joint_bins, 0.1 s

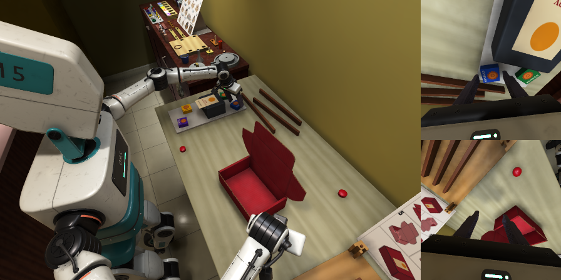R joints 92 58 -80 95 91 -78 -13, 562 -272 171, 32 23 -92, -75 66 -10, 70. L joints 85 47 -92 49 79 -68 39, 649 512 46, 29 19 -94, -56 83 0, 69. Torso joints 367. Base. Camera 382 -484 874, 6 67 -74, 97 -21 -11

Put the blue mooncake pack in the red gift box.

128 128 128 127 128 128 128 139 126 127 128 126 128 130 127 132 128 128 128 128
